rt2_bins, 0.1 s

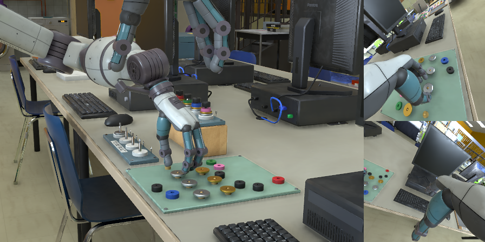R 585 -420 342, 0 0 -100, 100 0 0, 119, tips 21 -14 152, 30 130 154, 6 130 155. L 689 15 40, 0 1 -100, -65 76 0, 42, tips 21 -27 153, 33 -89 155, 9 -89 155. Base. Camera 459 -1159 428, 19 95 -23, 98 -20 1

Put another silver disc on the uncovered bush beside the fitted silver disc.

0 128 128 128 128 128 128 0 128 128 128 128 128 128 128 128 128 128 128 123 128 128 128 164 128 128 128 128 128 128 128 128 128 128 128 128
